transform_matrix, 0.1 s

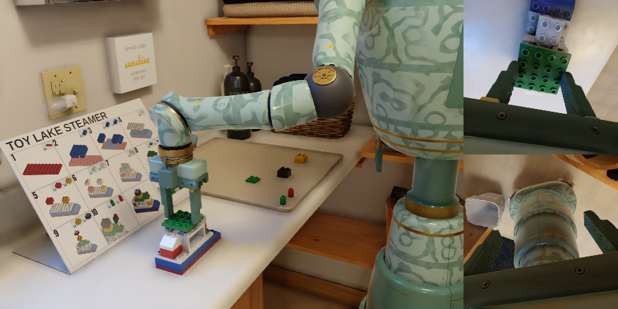R 250 -35 15, 0 0 -100, 0 -100 0, 110. L -102 609 100, 1 0 -100, -58 -81 0, 56. Base. Camera -943 589 522, 94 -10 -34, -12 -99 -5
right matrix: 1.000 0.000 0.000 0.250 0.000 -1.000 0.000 -0.035 0.000 0.000 -1.000 0.015; gripper: 0.110
left matrix: 0.815 -0.580 0.006 -0.102 -0.580 -0.815 -0.002 0.609 0.006 -0.002 -1.000 0.100; gripper: 0.056
base: 0.000 0.000 0.000

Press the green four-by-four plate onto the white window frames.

left matrix: 0.815 -0.580 -0.003 -0.101 -0.580 -0.815 0.007 0.608 -0.006 -0.004 -1.000 0.095; gripper: 0.046
